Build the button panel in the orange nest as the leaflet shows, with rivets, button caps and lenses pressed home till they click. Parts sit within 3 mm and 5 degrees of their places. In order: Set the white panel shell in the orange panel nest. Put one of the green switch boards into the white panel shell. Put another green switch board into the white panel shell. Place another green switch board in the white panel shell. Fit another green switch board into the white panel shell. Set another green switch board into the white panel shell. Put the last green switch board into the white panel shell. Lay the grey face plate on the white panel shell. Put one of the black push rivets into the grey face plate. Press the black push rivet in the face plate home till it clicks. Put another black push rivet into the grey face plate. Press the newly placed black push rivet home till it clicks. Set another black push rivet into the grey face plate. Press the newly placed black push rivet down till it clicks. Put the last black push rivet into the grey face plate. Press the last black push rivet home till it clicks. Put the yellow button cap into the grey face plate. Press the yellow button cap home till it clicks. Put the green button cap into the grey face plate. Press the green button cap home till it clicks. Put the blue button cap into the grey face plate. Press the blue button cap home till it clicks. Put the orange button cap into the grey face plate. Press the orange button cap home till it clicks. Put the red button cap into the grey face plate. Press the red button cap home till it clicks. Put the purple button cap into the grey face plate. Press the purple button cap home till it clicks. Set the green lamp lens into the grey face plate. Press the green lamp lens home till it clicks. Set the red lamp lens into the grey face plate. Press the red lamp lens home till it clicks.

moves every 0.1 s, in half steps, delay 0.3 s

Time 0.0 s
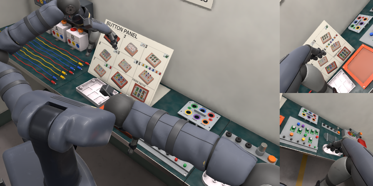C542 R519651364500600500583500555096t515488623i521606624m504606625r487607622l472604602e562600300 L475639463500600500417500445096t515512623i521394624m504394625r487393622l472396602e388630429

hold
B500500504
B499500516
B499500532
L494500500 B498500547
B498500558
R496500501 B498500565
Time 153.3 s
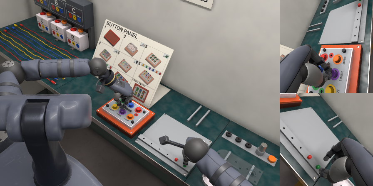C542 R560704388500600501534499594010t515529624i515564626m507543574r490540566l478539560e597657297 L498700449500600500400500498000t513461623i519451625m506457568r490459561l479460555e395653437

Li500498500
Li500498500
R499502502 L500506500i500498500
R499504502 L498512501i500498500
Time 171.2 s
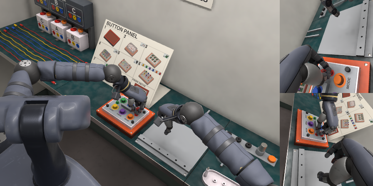C542 R538689413497600508464491593025t515519625i515574625m506544574r490540566l479539559e595654322 L513704445501600501400501498000t512459623i518449625m506456566r490458559l478460553e409653440

L479472511501502498500i500508497r500500499e480484497
L459472522501504498500
L437478537499506498500t503499499i499501499m500500502r500501501l501501501
L419484549499508496500t503513501i498487501m500500506r500500504l500500503
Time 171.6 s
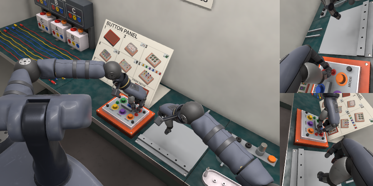C542 R538689414497600508464491593025t515519625i515574625m506544574r490540566l479539559e595653322 L512700446500600500400500498000t513457624i518449626m506456565r490458558l478459552e409651440

L412486554499506496500t503522500i498479500m500499507r500503505l500501504
L408484553499506498500t501520500i498480500m500500504r500501506e435506479
L408484553501508498500m500500502r500501505e443502479
L409484555501506498500t500505500m500500502l500500502e450500479
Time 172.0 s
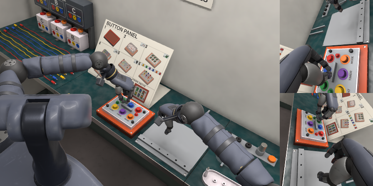C542 R538689414497600508464491593025t515519625i515574625m506544574r490540566l479539559e595653322 L497696455503600500400503503000t515464624i516442626m506456569r490458560l478459554e397652438

L409488555499506498500
L410486553499506498500m500500502
L415486550501506498500l501501502
L422488546501508498500m500501501
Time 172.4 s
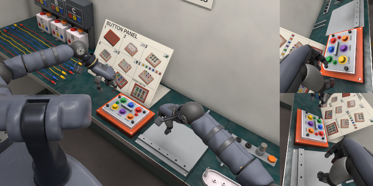C542 R538689413497600508464491593025t515519625i515574625m506544574r490540566l479539559e595653322 L479693466505600500400505507023t515480624i515426626m506456572r490460565l478460557e384653433

L439492538499508498500
L456494526501506498500
L478496513
L493498504500500500500
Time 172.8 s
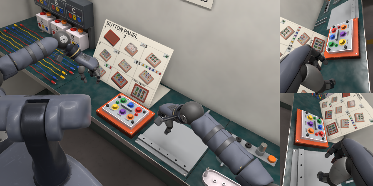C542 R538689413497600508464491593025t515519625i515574625m506544574r490540566l479539559e595653322 L460690477507600499401507512025t515481624i515426626m506456574r490460566l479461559e377654429

L500498500
hold
hold
hold
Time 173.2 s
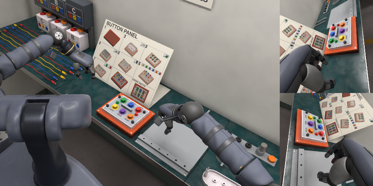C542 R538689413497600508464491593025t515519625i515574625m506544574r490540566l479539559e595653322 L454689481509600499401509515024t515481624i515426626m506457574r490460566l479461559e376655429

hold
hold
hold
hold
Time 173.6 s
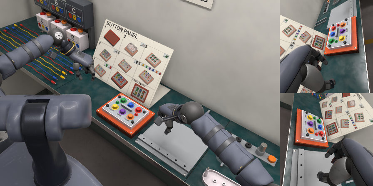C542 R538689413497600508464491593025t515519625i515574625m506544574r490540566l479539559e595653322 L454689481509600499401509515024t515481624i515426626m506457574r490460566l479461559e376655429

hold
hold
